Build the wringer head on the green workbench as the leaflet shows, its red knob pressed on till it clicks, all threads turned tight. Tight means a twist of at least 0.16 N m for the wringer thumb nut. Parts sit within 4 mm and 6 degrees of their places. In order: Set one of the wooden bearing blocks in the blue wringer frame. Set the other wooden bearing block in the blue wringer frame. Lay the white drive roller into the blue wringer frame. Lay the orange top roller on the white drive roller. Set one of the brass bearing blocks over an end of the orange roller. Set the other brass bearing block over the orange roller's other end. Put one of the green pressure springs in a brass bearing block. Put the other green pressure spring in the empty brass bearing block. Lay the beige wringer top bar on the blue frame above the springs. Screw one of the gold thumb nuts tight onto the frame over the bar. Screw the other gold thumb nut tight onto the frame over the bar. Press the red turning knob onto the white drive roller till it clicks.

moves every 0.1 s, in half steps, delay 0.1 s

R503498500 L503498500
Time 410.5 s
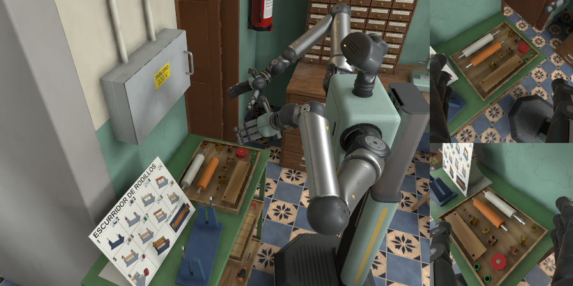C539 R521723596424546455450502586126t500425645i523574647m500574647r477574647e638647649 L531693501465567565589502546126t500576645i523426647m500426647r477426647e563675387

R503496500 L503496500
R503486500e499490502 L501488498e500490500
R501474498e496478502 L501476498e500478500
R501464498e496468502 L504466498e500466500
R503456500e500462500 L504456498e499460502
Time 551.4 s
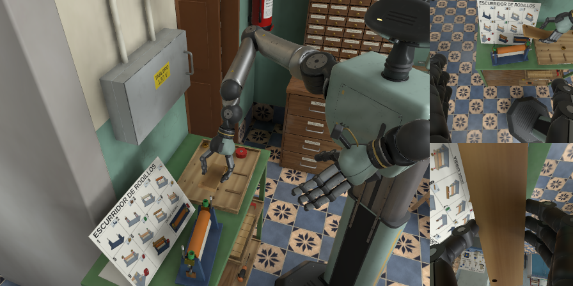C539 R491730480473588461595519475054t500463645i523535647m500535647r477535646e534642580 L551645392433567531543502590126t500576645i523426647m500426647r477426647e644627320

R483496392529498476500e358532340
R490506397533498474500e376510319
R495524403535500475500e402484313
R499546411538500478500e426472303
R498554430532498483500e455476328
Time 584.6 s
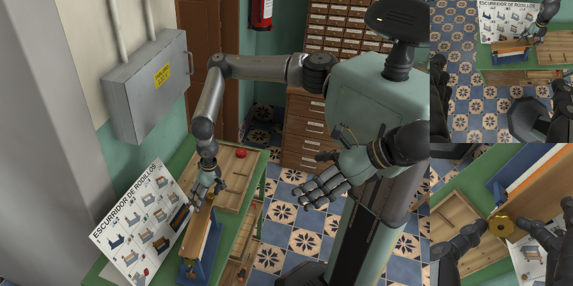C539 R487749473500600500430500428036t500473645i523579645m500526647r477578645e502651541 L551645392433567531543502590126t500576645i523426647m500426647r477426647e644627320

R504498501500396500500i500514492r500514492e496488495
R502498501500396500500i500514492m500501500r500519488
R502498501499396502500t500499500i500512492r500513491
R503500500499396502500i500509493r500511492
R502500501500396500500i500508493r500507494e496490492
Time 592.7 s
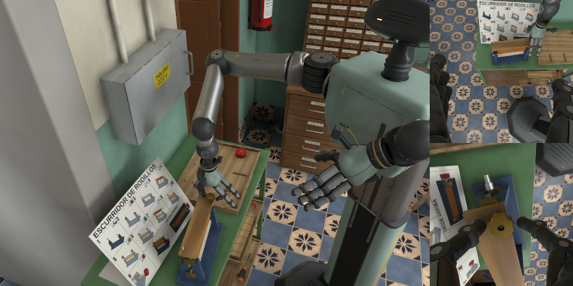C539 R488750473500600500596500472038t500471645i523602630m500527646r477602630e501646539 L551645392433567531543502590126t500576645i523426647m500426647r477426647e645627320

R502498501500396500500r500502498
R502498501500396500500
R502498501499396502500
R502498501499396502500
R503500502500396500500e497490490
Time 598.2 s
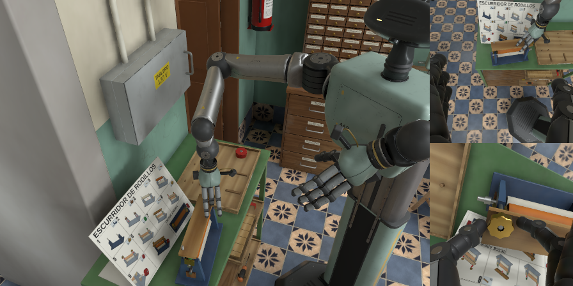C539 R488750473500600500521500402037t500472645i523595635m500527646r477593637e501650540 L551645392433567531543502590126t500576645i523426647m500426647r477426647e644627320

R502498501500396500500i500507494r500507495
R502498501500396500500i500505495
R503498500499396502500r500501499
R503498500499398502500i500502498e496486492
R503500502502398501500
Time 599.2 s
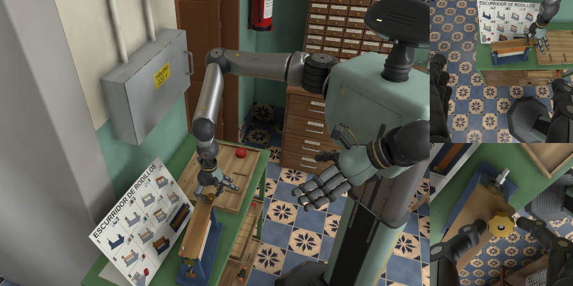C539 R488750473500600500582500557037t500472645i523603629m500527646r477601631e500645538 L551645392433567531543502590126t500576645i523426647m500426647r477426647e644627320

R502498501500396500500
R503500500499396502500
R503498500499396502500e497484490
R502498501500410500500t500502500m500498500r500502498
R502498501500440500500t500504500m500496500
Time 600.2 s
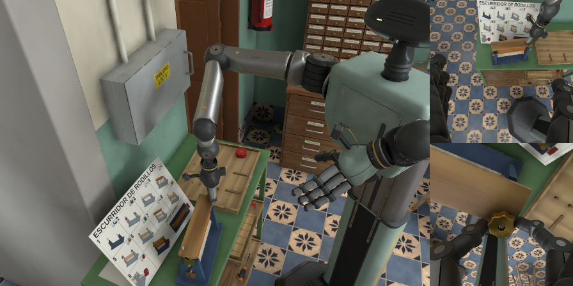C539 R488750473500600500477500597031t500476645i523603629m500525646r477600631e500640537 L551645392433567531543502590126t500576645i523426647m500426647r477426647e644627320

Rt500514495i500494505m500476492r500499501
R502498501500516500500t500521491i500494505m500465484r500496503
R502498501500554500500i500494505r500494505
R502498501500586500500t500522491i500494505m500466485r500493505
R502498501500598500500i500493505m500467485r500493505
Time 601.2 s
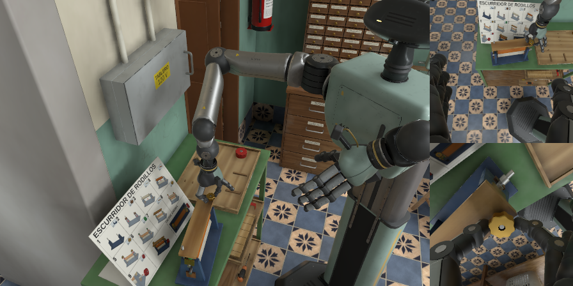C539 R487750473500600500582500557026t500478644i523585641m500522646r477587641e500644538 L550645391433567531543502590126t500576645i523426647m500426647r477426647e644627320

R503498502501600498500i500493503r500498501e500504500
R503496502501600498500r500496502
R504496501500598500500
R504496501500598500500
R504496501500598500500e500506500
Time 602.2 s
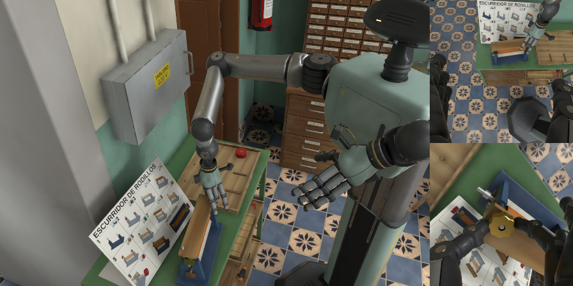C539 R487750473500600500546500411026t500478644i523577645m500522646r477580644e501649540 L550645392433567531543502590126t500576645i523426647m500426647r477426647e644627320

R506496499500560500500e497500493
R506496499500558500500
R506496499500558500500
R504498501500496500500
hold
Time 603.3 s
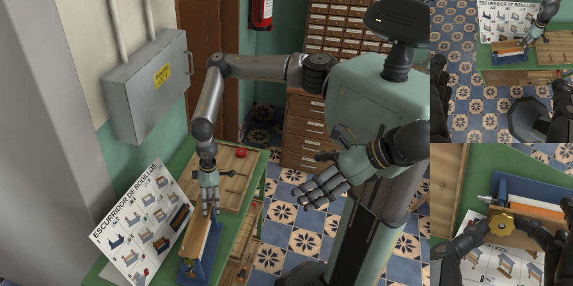C539 R487750473499600500509500400026t500478644i523577645m500522646r477580645e502650540 L550645392433567531543502590126t500576645i523426647m500426647r477426647e644627320

R514498498500514500500
R514498498501516498500
R514498498500516497500
R514498498498516499500
R514498498500516500500
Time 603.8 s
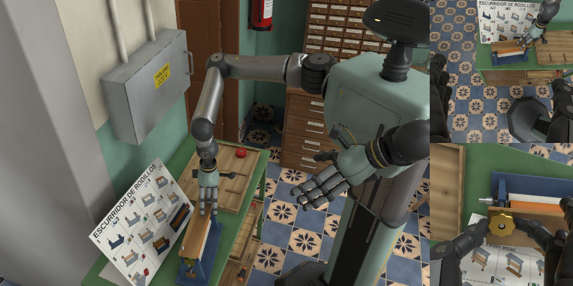C539 R487750474499600500495500400026t500478644i523577645m500522646r477580645e502650541 L550645392433567531543502590126t500576645i523426647m500426647r477426647e644627320

R514498498501518498500
R512498496501514498500
R512498496501510498500
R512498496500508500500
R512498496498506499500
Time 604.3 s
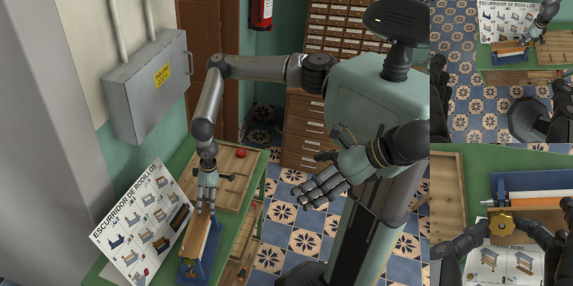C539 R487750474499600500482500402026t500478644i523577645m500522646r477580645e502651540 L550645392433567531543502590126t500576645i523426647m500426647r477426647e644627320

R512498496498506499500
R512498496501506498500
R512498496501506498500
R512498496500506500500
R512498496498508499500
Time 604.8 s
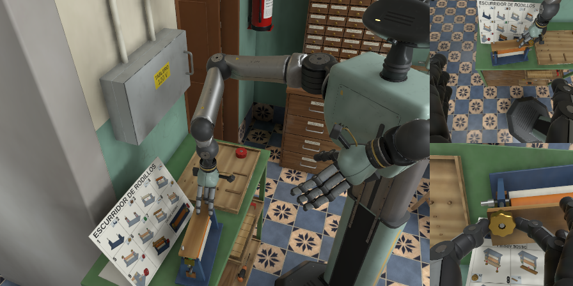C539 R487750474499600500476500403026t500478644i523577645m500522646r477580645e502651541 L550645392433567531543502590126t500576645i523426647m500426647r477426647e644627320

R512498496500508497500
R512498496501506498500
R511498495500506500500
R510498497500510500500
R510498497500514500500e496492492
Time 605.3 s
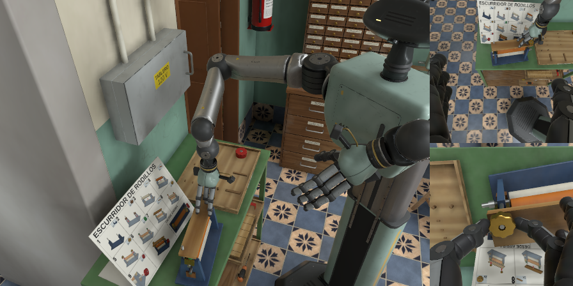C539 R487750474499600500470500405026t500478644i523577645m500522646r477580645e502651541 L550645392433567531543502590126t500576645i523426647m500426647r477426647e644627320

R510498497500518500500e496494492
R507498497500518500500
R507498497498518499500
R507498497498518499500
R506498499500514500500
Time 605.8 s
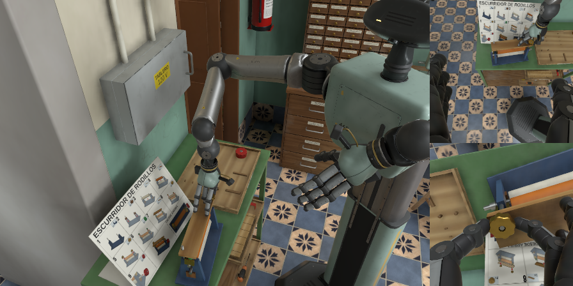C539 R488750473499600500455499410026t500478644i523577645m500522646r477580645e502651541 L551645392433567531543502590126t500576645i523426647m500426647r477426647e644627320

R504498498500510500500
R504498498500508500500
R504498498500508500500
R504498498500508500500
R503498500500508500500
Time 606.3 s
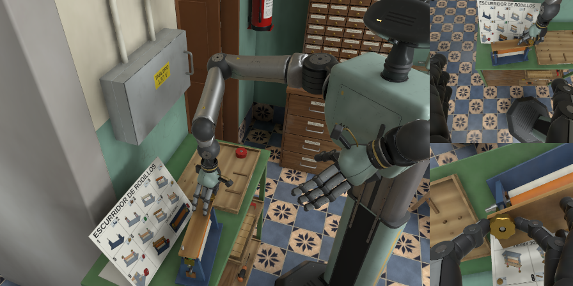C539 R488750473500600500448499415026t500478644i523577645m500522646r477580645e502651541 L551645392433567531543502590126t500576645i523426647m500426647r477426647e644627320

R502498501500508500500
R502498501500506500500
R500498503500506500500
R500498503500508500500
R500498503500508500500
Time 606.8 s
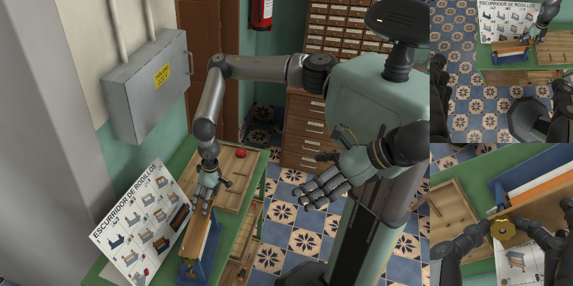C539 R488750473500600500443499418026t500478644i523577645m500522646r477580645e502651541 L551645391433567531543502590126t500576645i523426647m500426647r477426647e644627320

R500498503502506501500
R500498503502504501500
hold
R499498502500502500500
hold
hold
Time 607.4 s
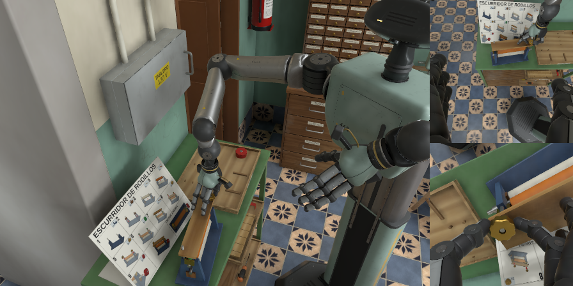C539 R489750473500600500439500421026t500478644i523577645m500522646r477580645e502651540 L551645391433567531543502590126t500576645i523426647m500426647r477426647e644627320

R499498504500506500500
R499498504500514500500
R499498504500520500500
R499498504500520500500
R499498504500516500500
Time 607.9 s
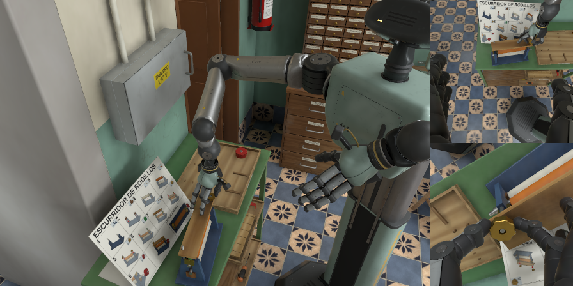C539 R489750473500600500432500427025t500479644i523577645m500522646r477580645e502652541 L551645391433567531543502590126t500576645i523426647m500426647r477426647e644627320

R500498503500500500500
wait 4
R502498501500500500500
hold
hold
hold
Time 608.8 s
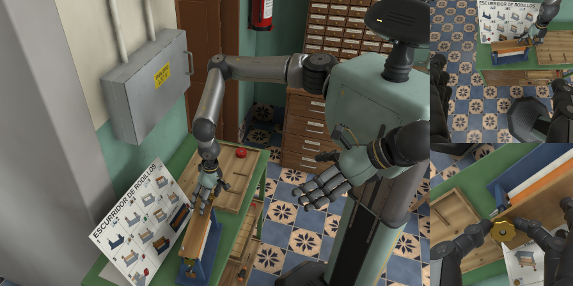C539 R489750472500600499431500427025t500479644i523577645m500522646r477580645e502652540 L551645392433567531543502590126t500576645i523426647m500426647r477426647e644627320

hold
R502498501500500500500
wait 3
Rt500514495m500478491
Rt500503499m500494499
Rt500499500m500501500
hold
Rt500499500
Rm500500499
Rt500496500i500502499m500503500r500501499
Rt500493500i500511495m500506500r500510494
Rt500493500i500514492r500514492
Ri500516490m500503500r500516490
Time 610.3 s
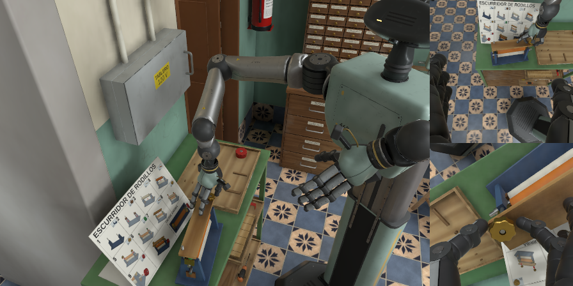C539 R489750472500600500431500427037t500473644i523583642m500527646r477585642e502652540 L551645392433567531543502590126t500576645i523426647m500426647r477426647e644627320

Rt500498500i500515490r500513491
R502490501i500511492r500509493
R500480503500502500500i500506495r500505495
R500470503i500502498e499478504
R504466508499496504500r500502498e499470504
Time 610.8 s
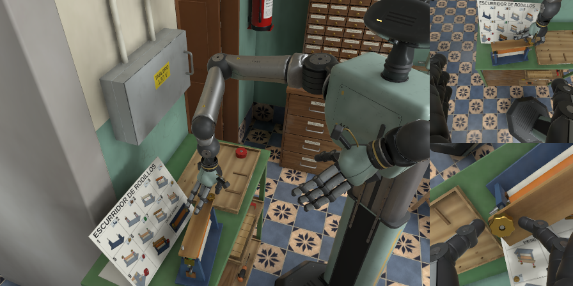C539 R489748473500600499431500428042t500470645i523599633m500529646r477600631e502651541 L551645392433567531543502590126t500576645i523426647m500426647r477426647e644627320

R504470525498480513500t500503500i500503497m500494499r500502498
R504478550497462525500t500499500i500504497m500500501r500504496
R502484577499452536500t500499500m500501500
R501490596505448541500t500499500m500502500
R502496607512448538500m500501500
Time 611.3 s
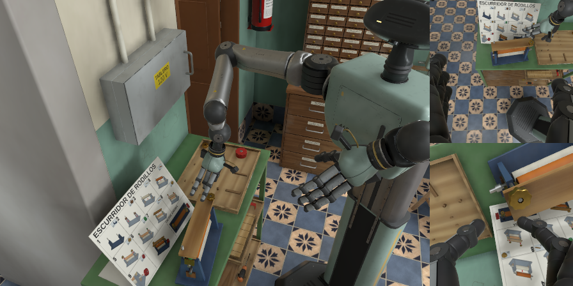C539 R488741485480598496456487411041t500470645i523601630m500528646r477598633e509646555 L551645391433567531543501590126t500576645i523426647m500426647r477426647e644628320

R501498613520446534500r500504496
R498502614529446528500
R496506613537446521500
R495510614541444512500
R495512611542446503500r500504496
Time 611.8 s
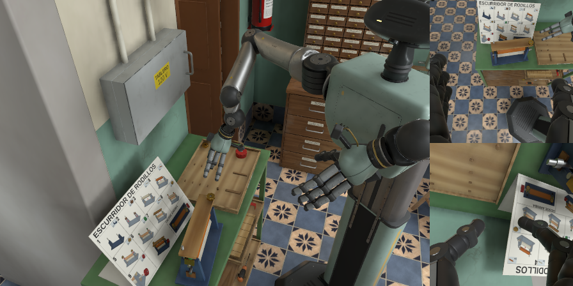C539 R487742517457590502508506401042t500470645i523602629m500529647r477598633e535645580 L551645392433567531543502590126t500576645i523426647m500426647r477426647e644628320

R496514610542446496500
R495516607541444490500e555490527
R494520606538444485500e547494521
R491522602534444483500r500504496
R494522599534444480500
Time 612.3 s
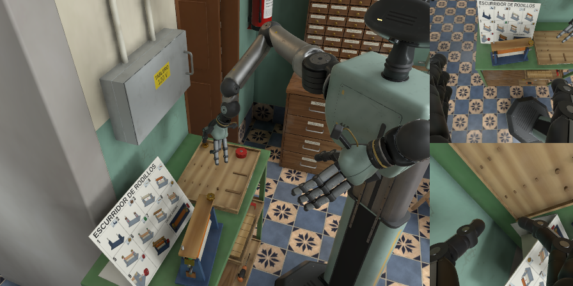C539 R485747547460591514557536426042t500470645i523602629m500529647r477598633e552642588 L551645392433567531543502590126t500576645i523426647m500426647r477426647e644627320

R494524594531444478500
R494526591527444475500
R494528591526442474500r500504496e490498497
R494532589521440473500e486502495
R494534584519438474500e479502492
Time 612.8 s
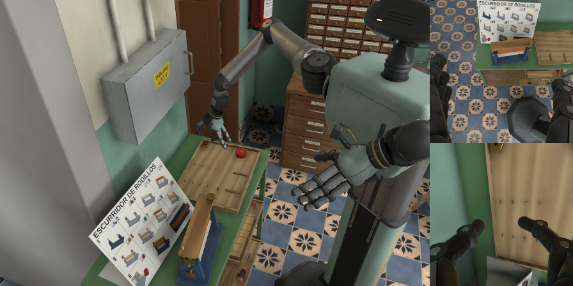C539 R483755573473594520592531477042t500470645i523602629m500529647r477597634e554639589 L550645392433567531543502590126t500576645i523426647m500426647r477426647e644628320

R495538580517438476500
R494540577516438477500
R493544571515438479500r500504497
R494550564512436479500
R495556555511438481500
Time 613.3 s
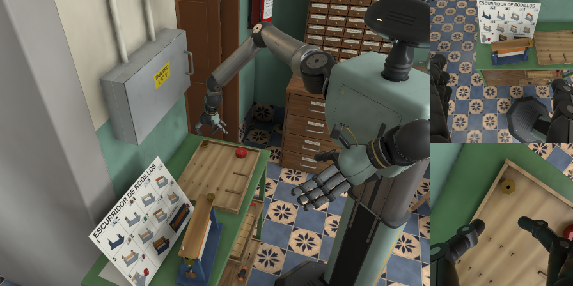C539 R481768594483596521592508537042t500470645i523602629m500529647r477598633e545641585 L550645392433567531543502590126t500576645i523426647m500426647r477426647e644627320

R496554544510446485500r500504496
R499548529509456491500
R500536514508470496500r500504497
R502518504504486498500r500503498
Rr500503497
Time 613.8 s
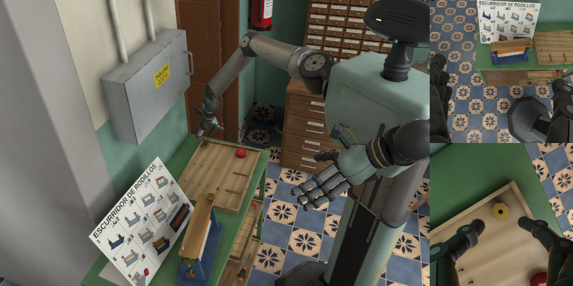C539 R479781603485597522570495571042t500470645i523602629m500529647r477601631e534648579 L550645392433567531543502590126t500576645i523426647m500426647r477426647e644628320

hold
Rr500502498
hold
hold
R501496498
hold
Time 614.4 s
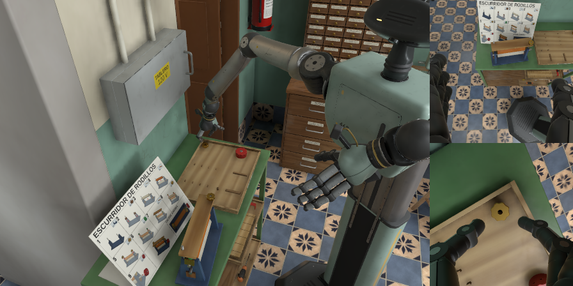C539 R479781603485597521570495571042t500470645i523602629m500529647r477601631e533648579 L550645392433567531543502590126t500576645i523426647m500426647r477426647e644627320

hold
R502520501
R502542504502498501500
R499548504
R499540504
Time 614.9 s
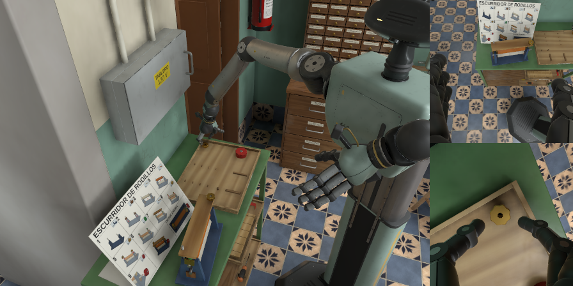C539 R479787603485596522569495572042t500470645i523602629m500529647r477601631e531651576 L551645392433567531543502590126t500576645i523426647m500426647r477426647e644628320

R500532503
R502524504
R502514501
hold
hold
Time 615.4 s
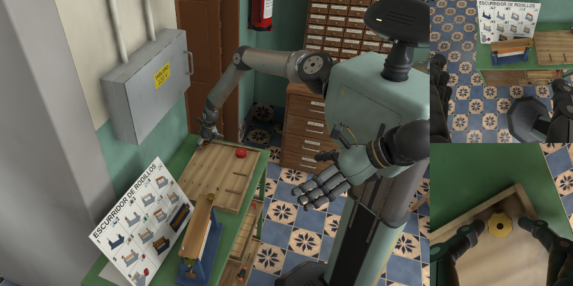C539 R478794604484596522569495572042t500470645i523602629m500529647r477601631e526659572 L550645392433567531543502590126t500576645i523426647m500426647r477426647e644627320

Rt500501500m500498500r500501499
Rt500504500m500495500
Rt500508500
Rt500504500m500495500r500502498
Rt500504500m500495500
Rt500499500m500499500
Rt500504499i500499501m500494498r500502498
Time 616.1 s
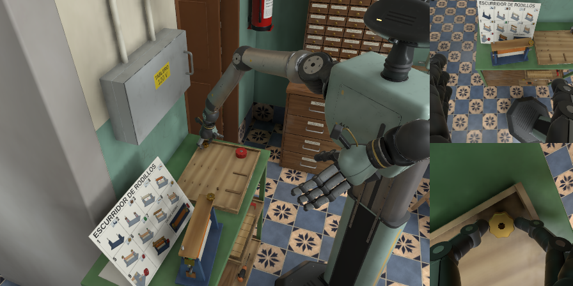C539 R478794604484596522569495572031t500474645i523602629m500524647r477600632e526659572 L550645392433567531543502590126t500576645i523426647m500426647r477426647e644627320

Rt500509497i500495504m500486495r500499501
R503496500t500514496i500494505m500481493r500495504
R503486500t500513496i500494505r500493505
R503474500i500494505r500493505
R503462500i500494505r500493505
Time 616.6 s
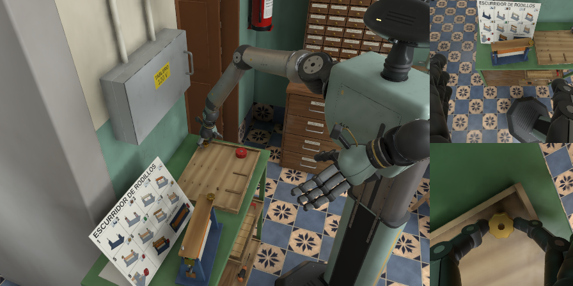C539 R478793604484596522569495572028t500476644i523597634m500522646r477594636e527658572 L550645392433567531543502590126t500576645i523426647m500426647r477426647e644627320

R503454500i500493505r500493504
R503452500r500493504
R503458500
R503474500i500497502r500494503
Ri500497502
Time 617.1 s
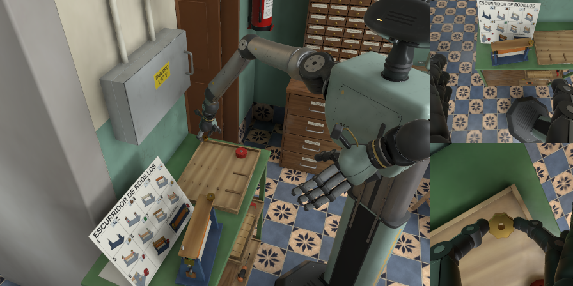C539 R479782604484596522569495572028t500476644i523589640m500522646r477585642e532650578 L551645392433567531543502590126t500576645i523426647m500426647r477426647e644627320

hold
Rr500496502
hold
hold
hold
R506496499
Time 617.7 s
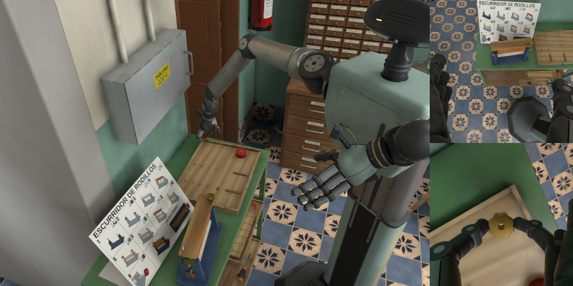C539 R478782604485596522569495572028t500476644i523586642m500522646r477578645e533649578 L550645392433567531543502590126t500576645i523426647m500426647r477426647e644628320

hold
hold
hold
R499484480500492503500
R496472458502484504500
R494462432503482507500
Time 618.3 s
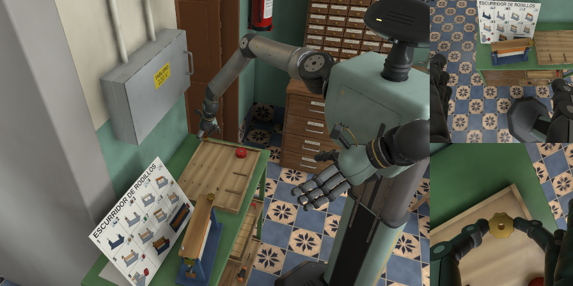C539 R478781602483596522568495574028t500476644i523586642m500522646r477578645e534648579 L550645392433567531543502590126t500576645i523426647m500426647r477426647e644628320

R490456410503480510500
R488454396504480512500
R489458391505480513500
R490460390505480513500
R488460389502480514500
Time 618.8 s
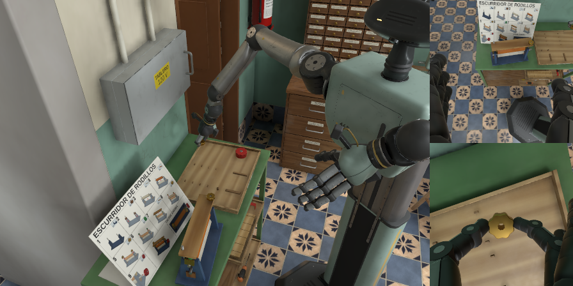C539 R475770578471593521553498585028t500476644i523586642m500522646r477578645e540642583 L551645392433567531543502590126t500576645i523426647m500426647r477426647e644628320

R490462390501482513500
R493464389500482510500
R494464388500482510500
R495466386500480510500
R495468386499480509500
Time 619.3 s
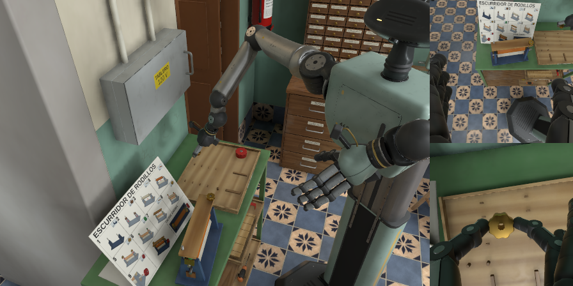C539 R472760548457589516537501593028t500476644i523586642m500522646r477578645e538643581 L550645392433567531543502590126t500576645i523426647m500426647r477426647e644627320

R494468388498482506500
R495470386498482506500
R495472389499480504500
R495472389499480502500
R498474386498480499500e441520446
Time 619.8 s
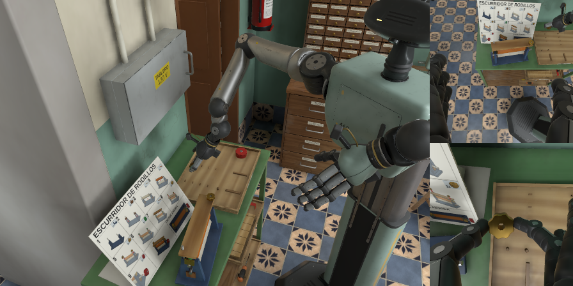C539 R469752517450586507520504598028t500476644i523586642m500522646r477578645e528648574 L550645392433567531543502590126t500576645i523426647m500426647r477426647e644627320

R498476386498480499500e439516434
R495474386500480497500e437512426
R499478387502480494500e438516422
R501480385502480494500e441514414
R501482385503480492500
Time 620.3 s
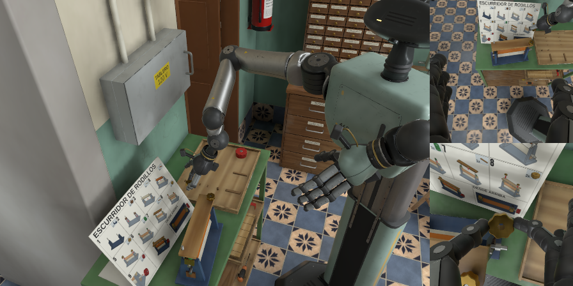C539 R468746485452587496500504600028t500476644i523586642m500522646r477578645e511653557 L550645392433567531543502590126t500576645i523426647m500426647r477426647e644627320

R501482385504478491500
R503484385505478489500
R503486382506478487500
R503490382509476487500
R505492386509474487500
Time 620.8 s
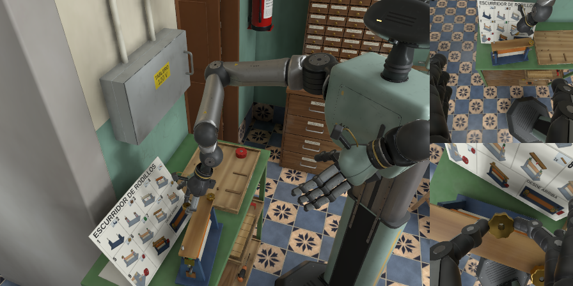C539 R468742452462592491480501598028t500476644i523586642m500522646r477578645e498655530 L551645392433567531543502590126t500576645i523426647m500426647r477426647e644627320

R507494390509472487500e485482384
R509500401510472490500e492474387
R507502424507474493500e499484411
R506504453505478496500
R504502481501486498500
